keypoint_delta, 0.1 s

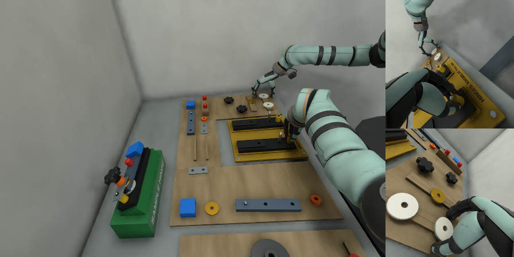R 271 484 841, 0 100 0, -96 0 28, 56, tips 13 5 105, 20 73 106, 6 73 105. L 265 458 511, 0 100 0, -1 0 -100, 11, tips 12 -26 104, 20 -50 105, 6 -49 105. Base. Camera 501, -7 60 79, 99 11 0

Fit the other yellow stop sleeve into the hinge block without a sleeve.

R500500500496500501504500499t500502500i500498500m500498500 L500500500501500511500500489t500492498i499504499m499505498 B500500500
